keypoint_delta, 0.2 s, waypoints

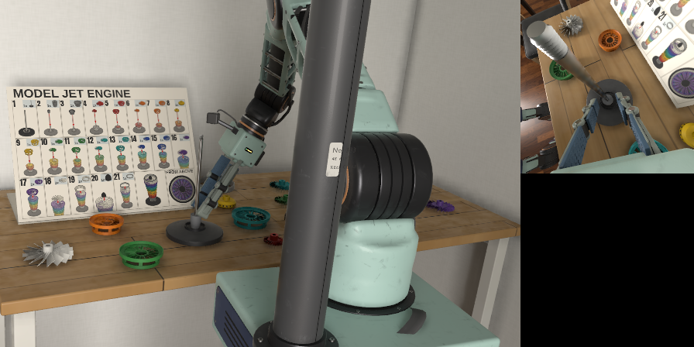R -77 466 1252, -46 87 -15, -32 -1 95, 40. Base. Camera 1300, 3 30 95, 100 -10 0

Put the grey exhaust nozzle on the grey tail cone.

R536480505506500468491500538
